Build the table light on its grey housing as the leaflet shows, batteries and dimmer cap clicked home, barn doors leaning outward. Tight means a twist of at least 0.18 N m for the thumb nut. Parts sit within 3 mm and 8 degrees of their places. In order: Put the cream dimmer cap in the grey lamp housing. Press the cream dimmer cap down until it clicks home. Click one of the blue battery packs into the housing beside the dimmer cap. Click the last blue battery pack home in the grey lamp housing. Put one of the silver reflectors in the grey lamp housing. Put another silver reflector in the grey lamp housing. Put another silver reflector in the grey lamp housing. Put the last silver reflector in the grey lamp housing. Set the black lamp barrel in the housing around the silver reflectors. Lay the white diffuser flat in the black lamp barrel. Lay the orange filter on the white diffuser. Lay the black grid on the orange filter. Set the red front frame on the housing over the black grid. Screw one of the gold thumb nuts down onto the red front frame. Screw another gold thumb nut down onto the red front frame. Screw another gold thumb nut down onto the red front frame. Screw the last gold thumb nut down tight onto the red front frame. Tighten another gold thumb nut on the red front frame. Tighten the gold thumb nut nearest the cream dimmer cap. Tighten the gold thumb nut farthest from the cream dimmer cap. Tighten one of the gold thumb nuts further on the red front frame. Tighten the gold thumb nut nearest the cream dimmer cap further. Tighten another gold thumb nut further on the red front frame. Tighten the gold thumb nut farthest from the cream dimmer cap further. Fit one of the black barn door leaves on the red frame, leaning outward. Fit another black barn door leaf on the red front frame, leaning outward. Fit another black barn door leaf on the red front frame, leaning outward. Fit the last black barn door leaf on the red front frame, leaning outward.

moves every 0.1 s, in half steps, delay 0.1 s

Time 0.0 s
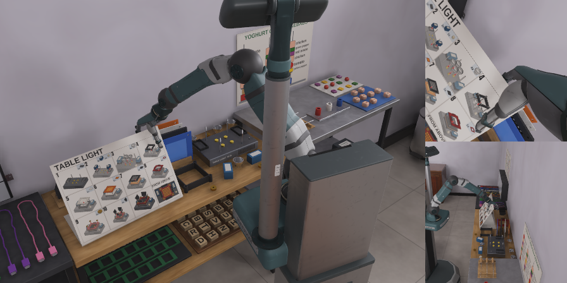C532 R429703572500600500418500557096t515488623i521606624m504606625e518606514

hold
R500494500
R500482500e500482500
R500466500e500464500
R500452500e500454500
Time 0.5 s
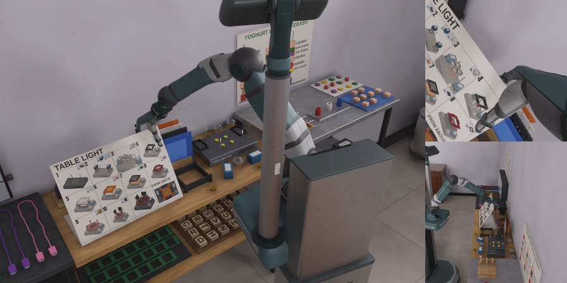C532 R429700572500600500418500557096t515488623i521606624m504606625e518604514

R500446500e505452497
R500448500e502454498
R502454500e500456500
R502460500e500458500
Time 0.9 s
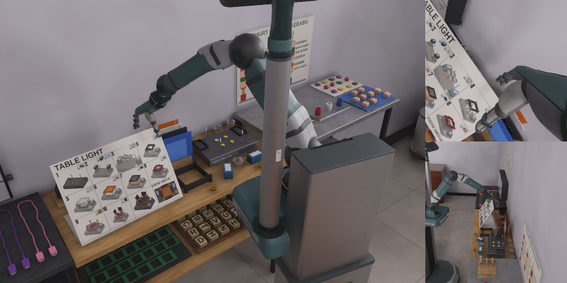C532 R429689572500600500418500557096t515488623i521606624m504606625e518595514

R500464500e498460502
R500476500e495466503
R500490500
hold
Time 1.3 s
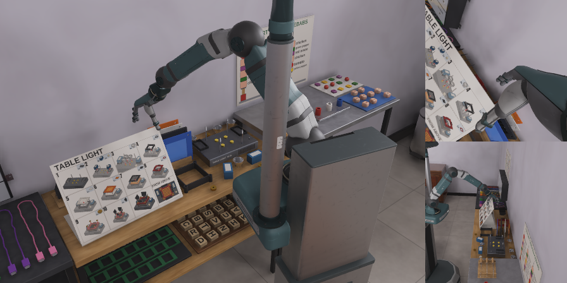C532 R429683572500600500418500557096t515488623i521606624m504606625e518586514

hold
hold
hold
R500500514498502498500
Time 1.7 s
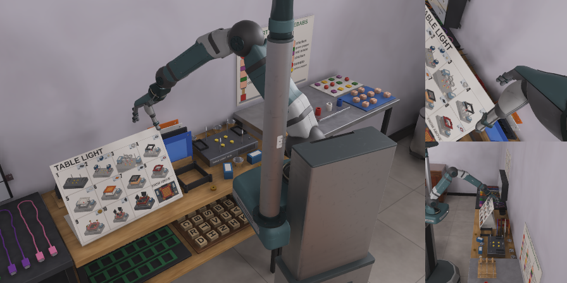C532 R429683572500600500418500557096t515488623i521606624m504606625e518586514

R499502530495504493500
R500506555490508486500
R503508576487512481500
R504510590485514481500
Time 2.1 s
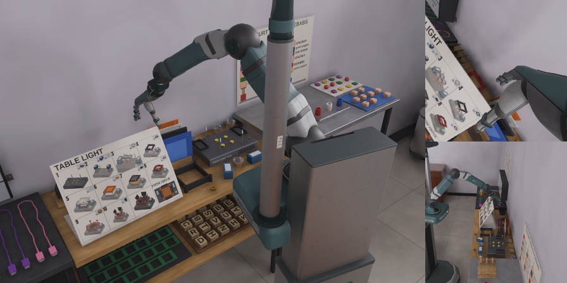C532 R429684579507600495421509560096t515488623i521606624m504606625e515589518

R507510597483514481500
R509510595483512481500
R511510587485510483500
R511508565488508488500
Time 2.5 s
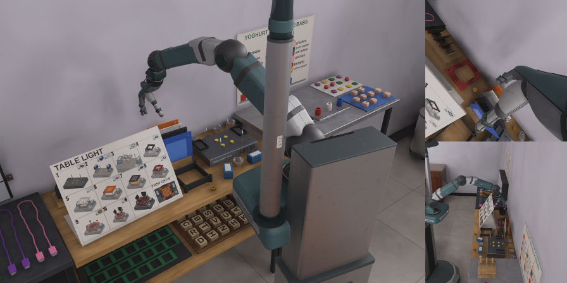C532 R431686598520596481429527565096t515488623i521606624m504606625e508604532

R507504540493506493500
R505498519
R503498509500500500500
R501498504500500500500
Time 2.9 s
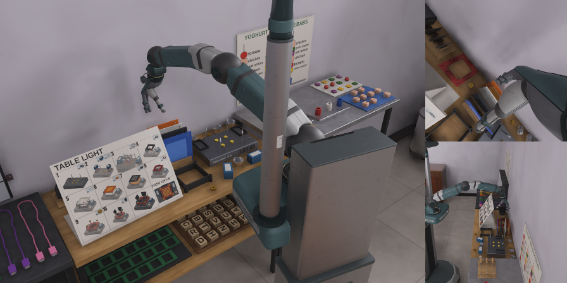C532 R432687605524594476433534566096t515488623i521606624m504606625e505617539

hold
hold
hold
R515502507500502500500
R534504516498506500500
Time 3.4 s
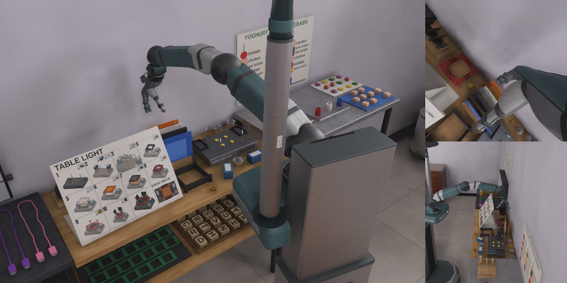C532 R433687606524594476433534566096t515488623i521606624m504606625e504618540

R565510532498512498500
R594514543498516498500
R611518548498518498500
R619518550496520497500
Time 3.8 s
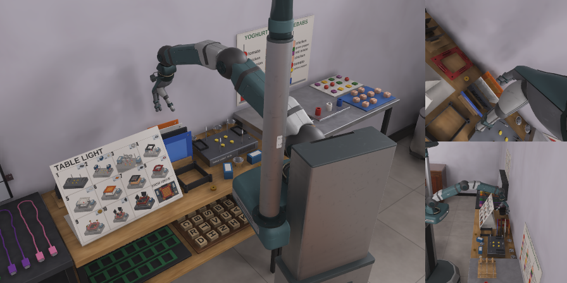C532 R445689612523594473439535571096t515488623i521606624m504606625e510613542

R624518547496522497500
R627518541496522497500
R628520535496522497500
R629520529496522497500
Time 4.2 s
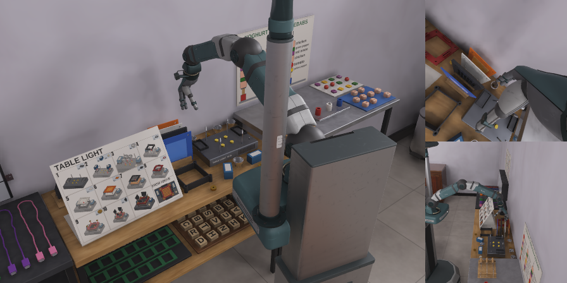C532 R470693621520592468451538579096t515488623i521606624m504606625e522606545

R630520523496522497500
R633520518496522497500
R632520511496522499500
R633522508496522499500
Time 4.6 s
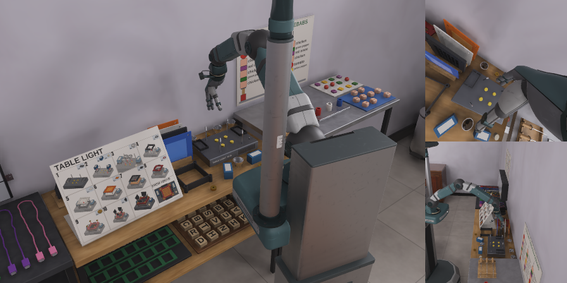C532 R497697626515591462465541584096t515488623i521606624m504606625e533602547

R634522502496524499500
R631522493496524499500
R626520488496522499500
R615518484496520499500
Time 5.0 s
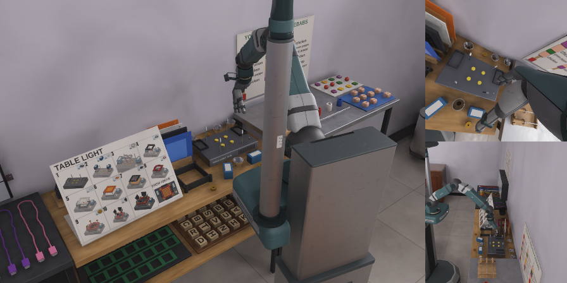C532 R524702626509590458481543588096t515488623i521606624m504606625e545598548

R585514489496516499500
R554508491498510500500
R527504497
R511502498
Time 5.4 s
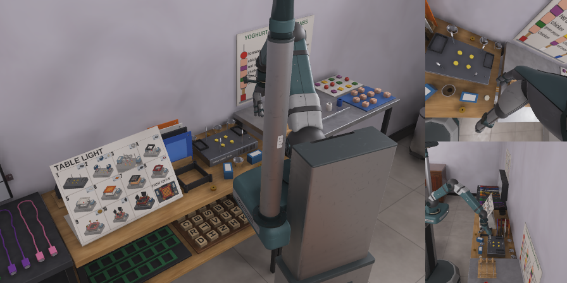C532 R542705623504589455492545589096t515488623i521606624m504606625e553596547

R504500501500500500500
R502500500
R500500500
hold
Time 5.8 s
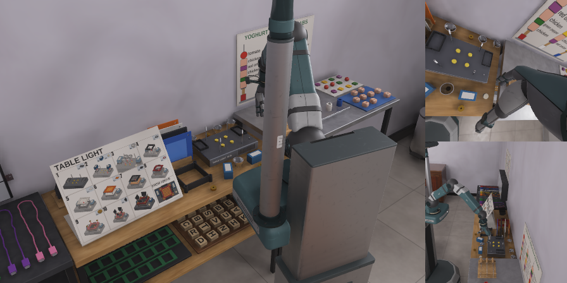C532 R543705623504589455492545589096t515488623i521606624m504606625e554596547

hold
Rm500499500
Ri498500500m500485500
Ri496500500m500453485
Ri495500500m501445465
Rm502459453
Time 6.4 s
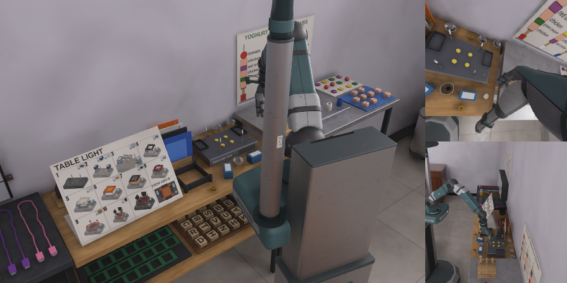C532 R543705623504589455492545589092t515488623i519606624m504585623e554596547

Ri498500500m502483465
hold
hold
Rm500500498
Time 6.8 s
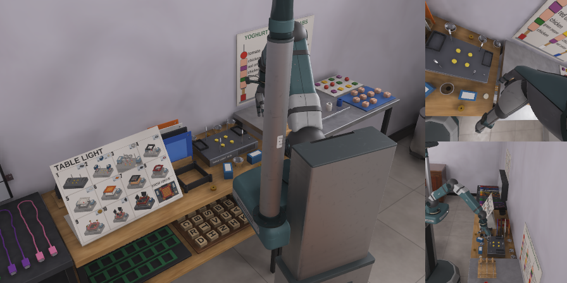C532 R543705623504589455492545589071t515488623i516605624m506544576e554596547

R502504500502500500500t500511501i500489501
R504512501504502501500
R508524499510502502500t500514501i500486501
R514542500516502501500t500512500i500487500
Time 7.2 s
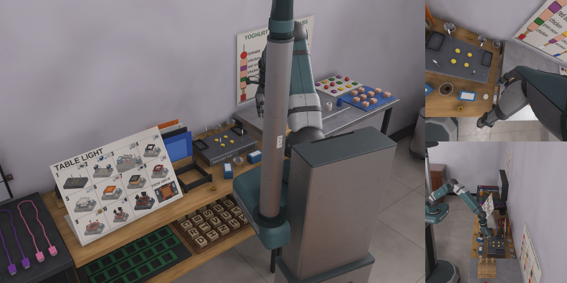C532 R544707623504590457493543590056t515498624i516595625m506544574e554596547

R518552501522504502500t500513500i500487500
R520560502526504503500t500512500i500488500
R520562502526504501500t500512500i500489500
R520562502526504501500t500509500i500495500
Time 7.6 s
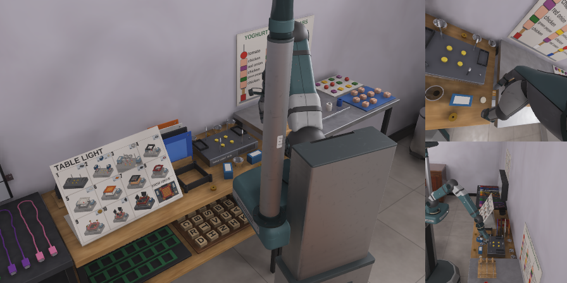C532 R547716624502595469494531595036t515511624i516580625m506544574e555597548

R522562502526504501500t500502500i500496500
R522564502526504501500t500502500
R520564502524504500500t500503499i500495499
R516562501522504500500t501519496i501481495m500500498
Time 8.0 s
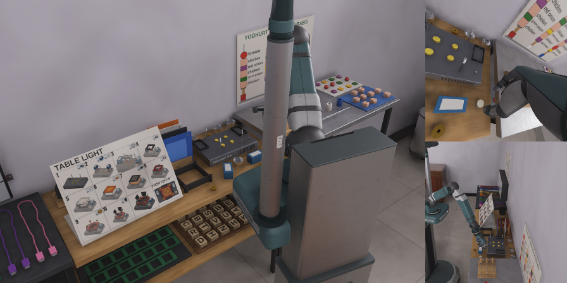C532 R551730625501599487497513599025t515518625i516574625m506544574e557602553

R512560500516502501500t500506499i500494499m500500499
R508556501510502500500t499497501i499506501m500500501
R504546501t499491502
R500530500t500494501
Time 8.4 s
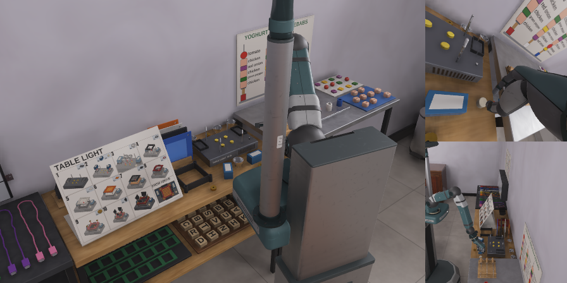C532 R554743625500600499499501600013t515527623i516566624m506544573e558610559

R500516500
hold
R500502500
hold
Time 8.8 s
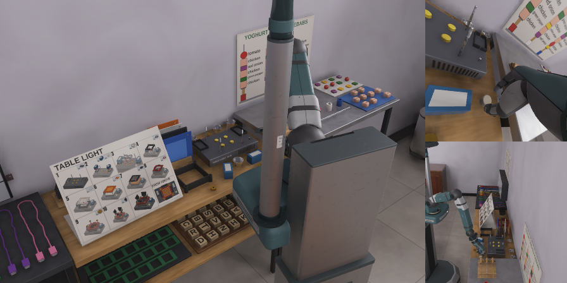C532 R554747625500600500499500600022t515521624i515573625m506544574e558614561

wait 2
R500514500
R500528498
R500534500502500500500
R500532500
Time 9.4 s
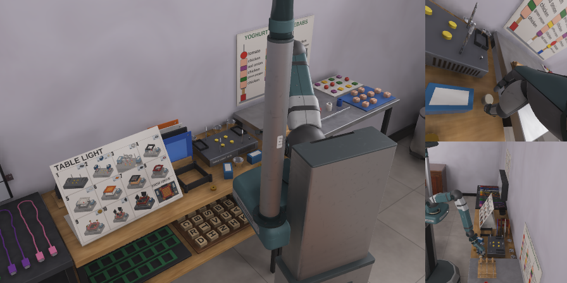C532 R554750625500600500499500600022t515521624i515573625m506544574e558616562

R500520500
hold
hold
hold
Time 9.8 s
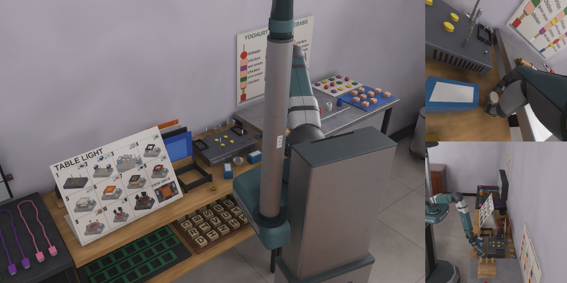C532 R554754625500600501499499600022t515521624i515573625m506544574e558620564

Rt500505500i500496500
hold
Rt500505500
Rt500504500i500496500
Rt500504500
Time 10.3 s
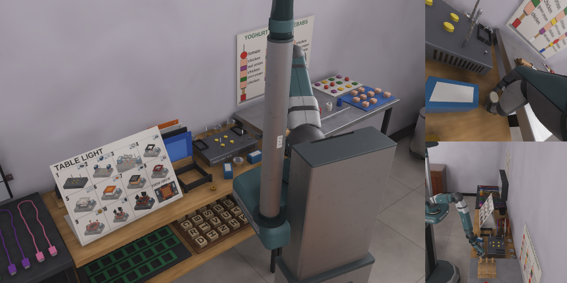C532 R554754625500600501499499600016t515525624i515569625m506544574e558620564

Rt500504500i500496500
Rt500504500i500496500
Rt500502500i500498500
Rt500507498i501493498m500500498
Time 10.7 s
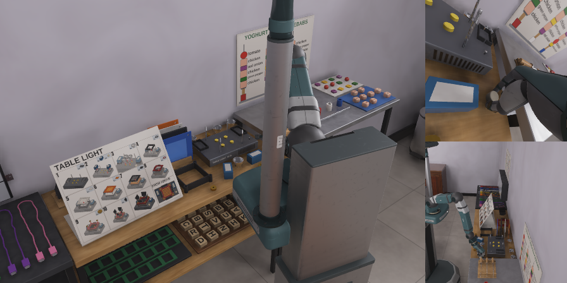C532 R554754625500600501499499600011t515529625i515567625m506544574e558620564

Rt501513496i502487496m500500497
Rt501514495i502486495m500500497
Rt501515496i502486496m500500497
R500496500t501515496m500500497
